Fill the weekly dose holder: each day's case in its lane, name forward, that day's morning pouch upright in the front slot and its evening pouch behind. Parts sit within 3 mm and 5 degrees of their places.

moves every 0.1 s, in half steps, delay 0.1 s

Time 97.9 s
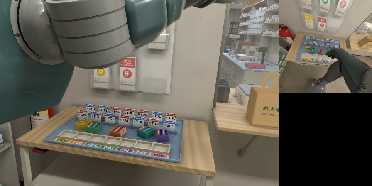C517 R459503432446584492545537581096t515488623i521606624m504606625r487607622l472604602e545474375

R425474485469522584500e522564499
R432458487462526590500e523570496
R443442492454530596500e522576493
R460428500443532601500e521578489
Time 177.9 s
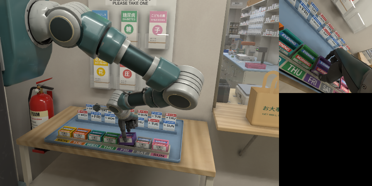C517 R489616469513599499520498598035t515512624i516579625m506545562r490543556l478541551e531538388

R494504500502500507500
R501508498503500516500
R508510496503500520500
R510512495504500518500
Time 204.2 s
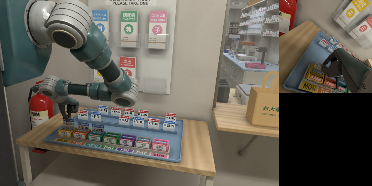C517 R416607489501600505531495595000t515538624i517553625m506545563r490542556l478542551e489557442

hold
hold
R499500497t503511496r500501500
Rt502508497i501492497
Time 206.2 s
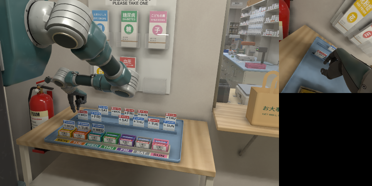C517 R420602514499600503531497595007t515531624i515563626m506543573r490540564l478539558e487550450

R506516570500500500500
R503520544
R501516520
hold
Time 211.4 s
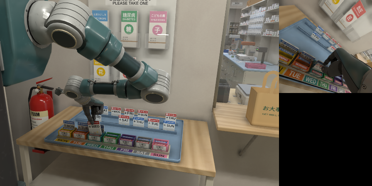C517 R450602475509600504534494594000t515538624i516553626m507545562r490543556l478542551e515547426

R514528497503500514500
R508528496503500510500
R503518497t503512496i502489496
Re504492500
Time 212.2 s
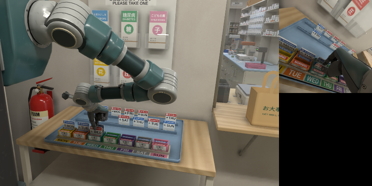C517 R453609475500600506534495594000t515538624i517553626m507545562r490543556l478542551e521545419

R498500499t500499500i500501500
Rt500499500i500501500
R498496499t500498500i500502500
R496488499t501498500i500502500
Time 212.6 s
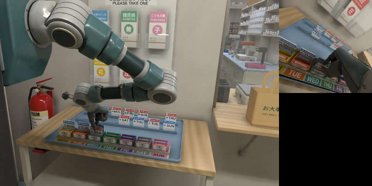C517 R453609475500600506534495594000t515536624i516555626m507545562r490543556l478542551e521545419

R497466501t500495500i499506500m500500502r500499501l500499501
R501446509t500498500i499504500m500497504r500499502l500500503
R504448529t500495500i499506499m500499504r500498506l501498505
R509464555t500498500m500499507r500499504l500499503
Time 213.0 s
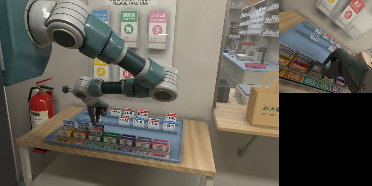C517 R453600477500600506534494594004t515532624i516560626m507543566r490542559l478541554e522542421

R515480585498498499500t500499500i500503500r500497504l501498504e499474536
R518490607m500501504r500498503e494474545
R520496618m500500502r500499503l501499503e485482546
R521502621499500502500m499500502e479488545
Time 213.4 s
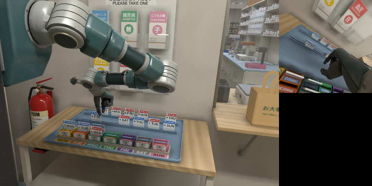C517 R457597499500600505533496594007t515531624i516563626m507544572r490539564l479539558e520537430

R524506620497498501500r500501502e474490548
R524510620m500500502l500500501e467494549
R523514622e458494555
R522516619500500500500m500500501
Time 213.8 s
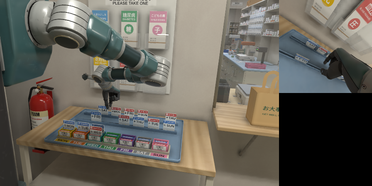C517 R463599525499600503532498595007t515531624i516563626m506543574r490540565l479539560e513536441

R521518610
R516520594
R512524566501498498500
R506524541
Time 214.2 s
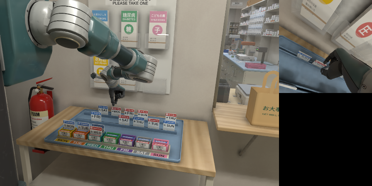C517 R466603545499600502532499595007t515531624i516563626m506543574r490540566l479539560e504536449

R502516518
hold
R499500497
hold
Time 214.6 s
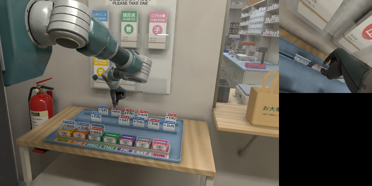C517 R467606548499600502531498595007t515531624i516563626m506543574r490540566l479539560e499537452

R499502497
R496510499
R496520499499500502500t500502500i500498500
R497524497t500504499i500495499m500500499l500500499
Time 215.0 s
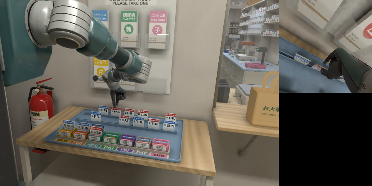C517 R467607549499600502531498595007t515531624i516563626m506543574r490540566l479539560e499537452

R499522497t500502500i500497500m500500501l500501500
R499512497t500504500i500495500m500500501
hold
Rt500504500i501495500
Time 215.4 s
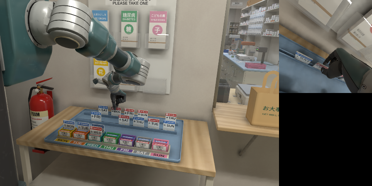C517 R467611548498600502531499595001t515535624i516558626m506543575r490540566l479540560e497539452

Rt500504500i501495500m500500499l500499500
Rt500504500i501495500
Rt500502499
Rt501506498i501493497m500500498r500500499l501500499
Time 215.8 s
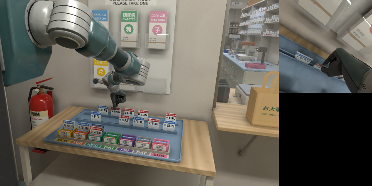C517 R467611548498600502531499595000t515537625i517554626m506543574r490540566l478539560e497539452

Rt501510496i502489495m500500497r500500497l501500497
Rt501512496m500500497
R496496499t501512496i502489496m500500497r500500497l501500497
R496478499m500500497r500500497l501501497e504486506
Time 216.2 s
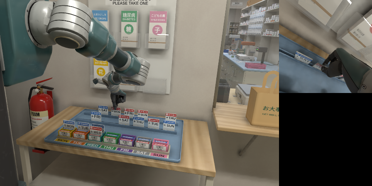C517 R467611548498600502531499595000t515538624i517554626m506544570r490540562l479539557e497539452

R495458496m500500497r500500497e513478505
R490448488m500500497r500500497l500500498e522476499
R480446473499500497500m500500497r500501497l500500498
R462446454500500496500
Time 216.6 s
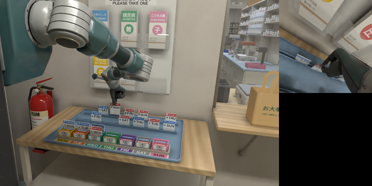C517 R466603547499600502531499595000t515539624i518553626m506544567r491540559l479539554e500536452

R443448434500500496500i501488495m500500497l500501498
R430452418498500493500r499501499
R422456411496500492500
R420462406496500492500t502511497m500501499r499501499l500501499e494500504
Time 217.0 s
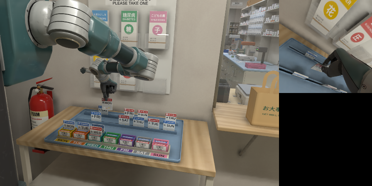C517 R454592532503600502531498595000t515539624i517553626m506544564r490541557l479540552e505534450

R418468405498500493500e486502510
R418476405498500493500e475508514
R418482405496500492500r500502499l500501500e463516518
R418488405496500492500e454520519
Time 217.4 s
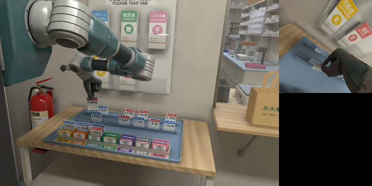C517 R436585510509600501531497595000t515539624i517553626m506545563r490542556l478542551e500536452

R418494405496498492500e444526520
R420500406496498492500e437530519
R426506413496500492500e432532515
R437516428e440530507
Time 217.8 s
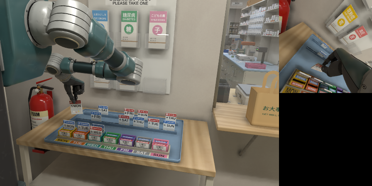C517 R420585491514599499530497595000t515539624i517553626m506545563r490543556l478542551e488542456

R452524446498500495500
R474536467
R489542485
R496542494t503511496
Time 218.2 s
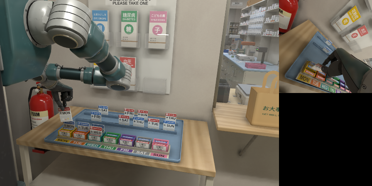C517 R413591483516599498530497595000t515539624i517553626m506545563r490543556l478542551e481546456

R497536497
R498522499
hold
hold
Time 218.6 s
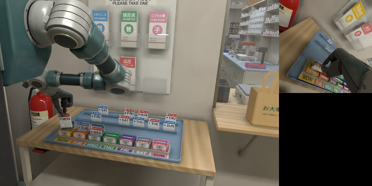C517 R413597483516599498530497595000t516539624i517554626m506545563r490543556l478542551e481549454

hold
R500508496507502498500
R500518496511504498500
R498520495509504499500
R497514497e497502501
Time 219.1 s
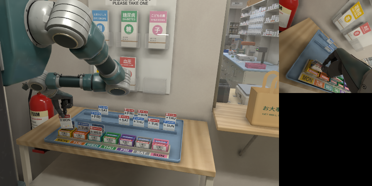C517 R413600483517599502532492594000t516539624i517554626m506545563r490543556l478542551e480551452

R492508499
R489504502499500502500
R496504500501500509500
R508508496503500514500
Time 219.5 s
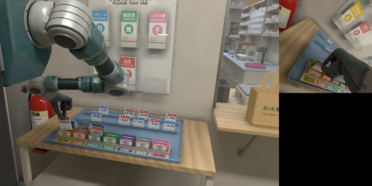C517 R412601483516599503533492594000t516539624i517554626m506545563r490543556l478542551e479551453

R515516495504500518500
R515524495504500518500
R512528496503498514500
R510528497503498510500
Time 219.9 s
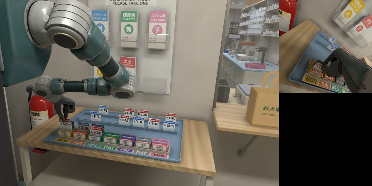C517 R414605483504600505534494594000t516539624i517554626m506545563r490543556l478542551e487552448

R503518499
hold
hold
hold
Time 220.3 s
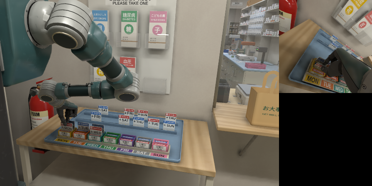C517 R416609483500600507533494594000t516539624i517554626m506545563r490543556l478542551e490553446

R499500497t502508497i500491497
Rt501503499i500497499
Rt500499500i501500500
Rt500499500i501501500
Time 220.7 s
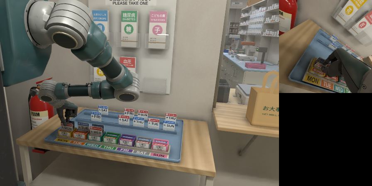C517 R416609482500600507533494594000t516538624i517555626m506545563r490543556l478542551e490553446

R498498499t500498500i500502500
R498490499t500498500i499502500
R499464502t500496500i499504500e506482513
R503442510t500498500m500500502r500499502l500499501e508472518
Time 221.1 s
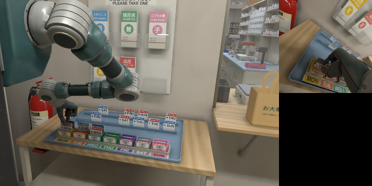C517 R416607482500600506533494594000t515536624i517556626m506545563r490543556l478542551e490553446

R510446529t500496500i499505500m500499505r500498505l501498505e515468518
R521464553m500499504r500499504l500499503e520470514
R534478581497500501500m500499507r500497504l501499505e527464512
R543488602r500498504l501499504e527462512
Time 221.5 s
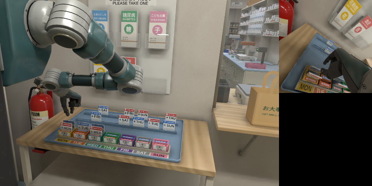C517 R421597494500600506533495594006t515531624i516562626m506543569r490541561l478540555e494545450

R548498612498498499500m500500505e523464513
R551504615r500500502l500500502e515470512
R550508617500498500500r500500502l500500501e506474513
R551510615499498502500m500500501e494478517
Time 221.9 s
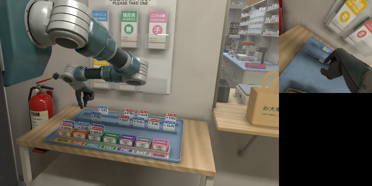C517 R432598518500600504532496595006t515531624i516562626m506543574r490540564l478539559e497538453

R551514615e484482520
R549516614500500500500r500501501e471486526
R544520604498500499500e462492527
R537520591e457496524
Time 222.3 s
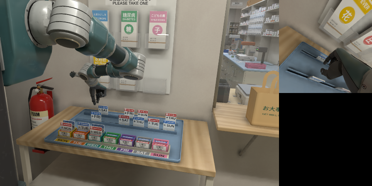C517 R443601543499600502531498595006t515531624i516562626m506543574r490540566l479539559e492535458

R527524564e461500519
R516524538
R505516515
hold
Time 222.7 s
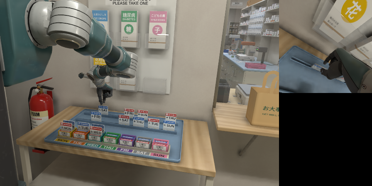C517 R447606553499600502531499595006t515531624i516562626m506543574r490540566l479539559e486535461

R499500497500500500500
hold
hold
R494512500
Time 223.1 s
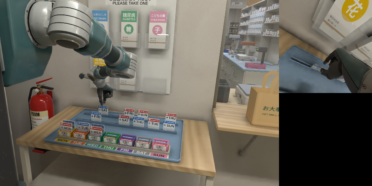C517 R448606553499600502531499595006t515531624i516562626m506543574r490540566l479539559e486535461

R494524500502498501500t500502500i500499499
R494528498t500503499i501495498
R499522497t500501500i500497500
R499512497t500503501i500497501
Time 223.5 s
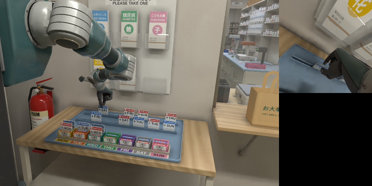C517 R447611553498600502530498595003t515533624i516559625m506543574r490540566l479539559e484537461

Ri500498501
Rt500504500i501495500
Rt500506500i501494500
Rt499506500i500494500
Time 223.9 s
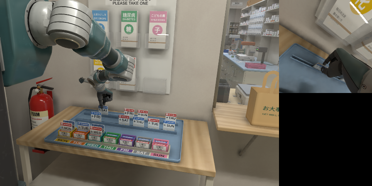C517 R447612553498600502530498595000t515537625i517555626m506543574r490540566l479539559e483538460

R499496497t500501499i500497499
R499480497t500505497i501493497m500500499r500500499
R500460496t501510496i502490496m500500497r500500497l500500498
R507450488501500498500t501513496i502488496l501500497
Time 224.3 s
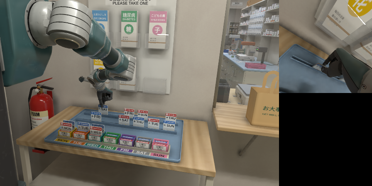C517 R447609553498600502530498595000t515537624i516553625m506543574r490540566l479539559e484537460

R514450473i502489496m500500497r500500497
R531452452499500497500t501511496m500500497r500500497l501501498e563476479
R547454432498500495500m500500497r500500497l500500498e579474465
R557460415498500495500m500500497r500500497l500500498e588478452
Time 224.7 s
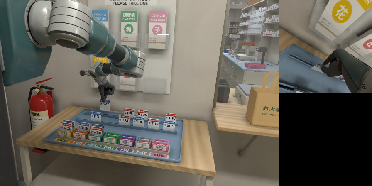C517 R454597544501600503530497595000t515538624i517553626m506543569r490540561l479540555e499532455

R564466404498500495500e591480440
R567470401498500495500m500500497r500501497l500501498e587478434
R567478401496500494500e578478429
R567488401496500494500t502511497m500500497l500501498e571480424
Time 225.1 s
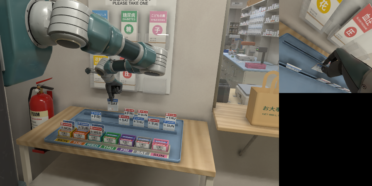C517 R466591526504600502530497595000t515538624i517553626m506543566r490541558l479540553e513528445

R567496401498502493500m500501498r500501498l500501498e564482419
R567502401498502493500e559480415
R567506401498500495500e553478411
R565512400496500494500t502511496m500501499r499502499e550474406
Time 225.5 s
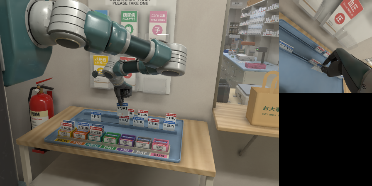C517 R481591505509600501531496595000t515538624i517553626m506544564r490542556l478542551e528524427

R565514400496500494500e541472407
R566516403498500495500e536466404
R565516405498500495500
R559514411498500493500
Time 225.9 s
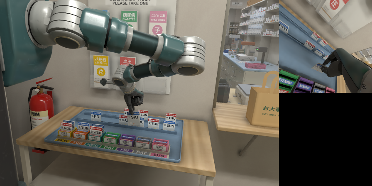C517 R496594484513599499531497595000t515538624i517553626m506545563r490543556l478542551e537518407

R550514423
R535514445499500497500
R521510465499500497500
R508504484
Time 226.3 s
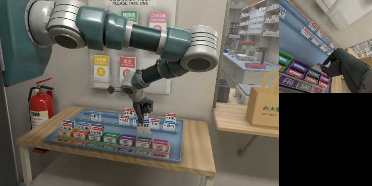C517 R506597469516599499531496595000t515538624i517553626m506545563r490543556l478542551e540511392

R500502494
hold
hold
R498508499507502498500
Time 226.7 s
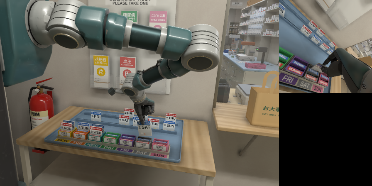C517 R507598468516599498531496595000t515538624i517553626m506545563r490543556l478542551e540511390

R496516499514502497500
R497518497511502498500
R496514499
R491508501
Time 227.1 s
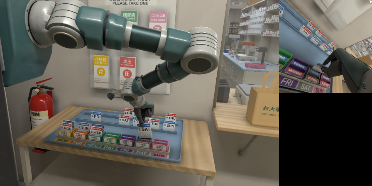C517 R507601468517598505532490594000t515538624i517553626m506545563r490543556l478542551e539513390

R487504501
R494502498502500507500
R506506496503500516500
R515514495504500518500
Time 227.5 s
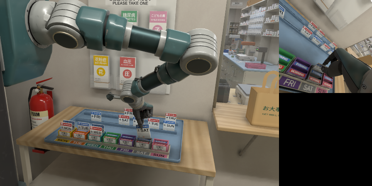C517 R506602469514599506532490594000t515538624i517553626m506545563r490543556l478542551e539513391

R515524495504498518500
R512528496503500514500
R508526496503500510500
R503516499502500505500
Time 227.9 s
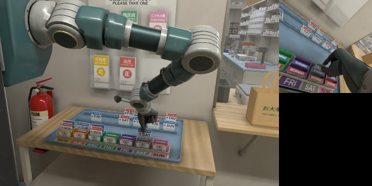C517 R509607468502600508533492594000t515538624i517553626m506545563r490543556l478542551e540511388

hold
hold
hold
hold
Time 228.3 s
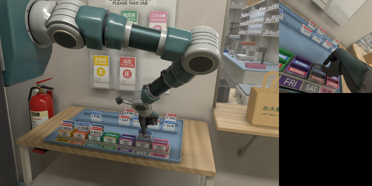C517 R509609468500600509533492594000t515538624i517553626m506545563r490543556l478542551e540512388

hold
R498498499
hold
R498498499
hold
R498498499
Rt502508497i501492497
R498500499t500503499i500497499
Rt500499500i500501500
Rt500499500i500501500
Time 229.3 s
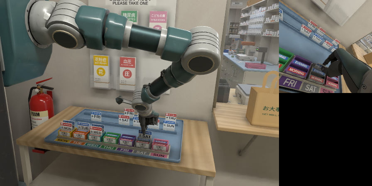C517 R509609468500600509533492594000t515538624i517553626m506545563r490543556l478542551e540512388

Rt500498500i500502500
R499496497t500498500i500502500
R498490499t500496500i499506500m500500502r500499501l500499501
R496482499t500497500m500501504r500499502
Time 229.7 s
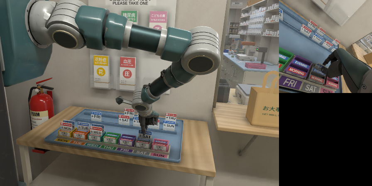C517 R509609468500600509533492594000t515535624i517556626m506545563r490543556l478542551e540512388

R497476501t500499500m500499505r500498506l501498505
R502472511m500498507r500499504l501499504
R507474528t500498500i500502500r500499506
R514482559497498501500m500499505r500499505l500500502
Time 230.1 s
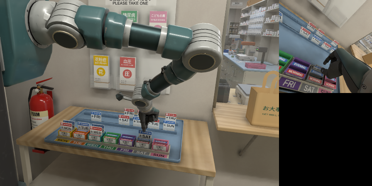C517 R510604469500600509533492594004t515533624i516561626m507544569r490541560l478540555e540510386

R524488586496498500500m500500502
R530494607496498500500m500500502l500500502e494520568
R532498619496498500500r500500501e489518586
R532502614496498500500l501500502e485518586
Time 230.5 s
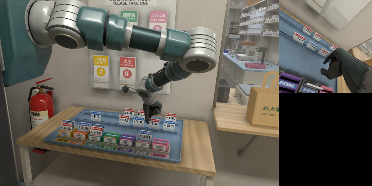C517 R516602489499600505532495595007t515531624i516562626m507543574r490540565l478540557e539514401

R526508595496498500500e480524576
R518516566e482522555
R511520540e485516541
R504514517
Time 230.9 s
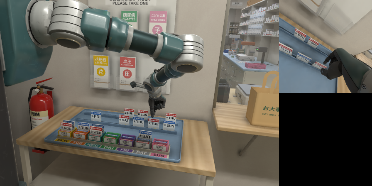C517 R521604507498600502531498595007t515531624i516563626m507543574r490540566l479540559e536517412

hold
hold
hold
R496500499498500499500
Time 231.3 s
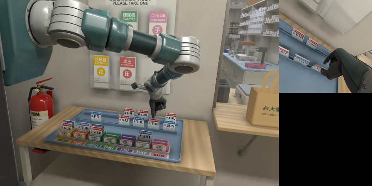C517 R522606510499600503531498595007t515531624i516563626m507543574r490540566l479540559e535518414

hold
R496506499
R497518497
R497524497t500501500i500497499
